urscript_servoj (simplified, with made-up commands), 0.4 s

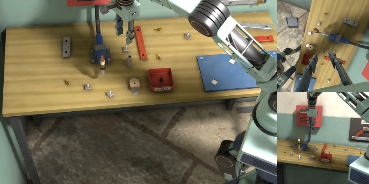R joints -3 50 -29 64 24 71 92, 641 -133 1019, 0 0 -100, 89 -45 0, 46. Torso joints 404. Camera 192 936 2342, 19 -53 -83, -92 -39 4
servoj([-0.0472, 0.8797, -0.5072, 1.1212, 0.4106, 1.2396, 1.6033])
rq_move(170)
set_torso([0.404])

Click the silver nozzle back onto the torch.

servoj([0.0152, 0.9506, -0.4420, 1.2268, 0.4067, 1.0529, 1.3602])
